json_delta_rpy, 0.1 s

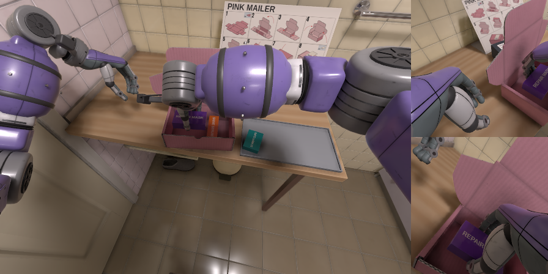R 522 105 903, 0 -1 -100, 100 6 0, 50, tips 15 14 124, 21 79 125, 4 79 125, -13 79 121. L 552 290 959, -20 -29 -94, -93 37 9, 24, tips 15 -28 124, 21 -66 125, 4 -67 125, -13 -67 121. Base. Head 7 53. Camera 167 10 1285, 60 7 -79, 12 -99 0

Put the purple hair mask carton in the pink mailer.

{"right": {"position": {"x": 1.1, "y": 0.2, "z": -16.7}, "grip": 0.36}}
